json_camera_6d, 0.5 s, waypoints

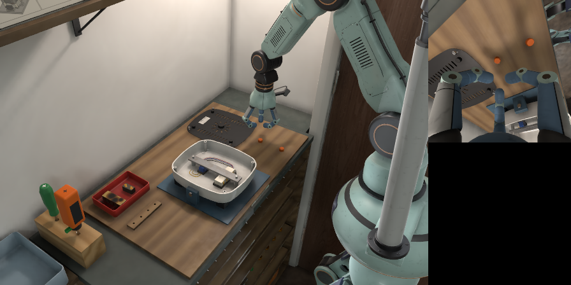R 162 -60 1384, 0 79 61, -12 61 -78, 26, tips 0 -20 132, 16 9 131, -21 12 132. Base. Camera 892, 0 -79 -61
{"arm": {"position": [0.162, -0.060, 1.384], "rotation": [0.993, 0.074, -0.089, -0.116, 0.610, -0.784], "gripper": 0.026, "thumb": [0.000, -0.020, 0.132], "index": [0.016, 0.009, 0.131], "middle": [-0.021, 0.012, 0.132]}, "base": [0.000, 0.000, 0.000]}

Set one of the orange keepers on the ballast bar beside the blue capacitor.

{"arm": {"position": [0.169, -0.035, 1.414], "rotation": [0.996, 0.060, -0.070, -0.092, 0.612, -0.785], "gripper": 0.026, "thumb": [0.000, -0.022, 0.132], "index": [0.018, 0.011, 0.133], "middle": [-0.018, 0.011, 0.133]}, "base": [0.000, 0.000, 0.000]}
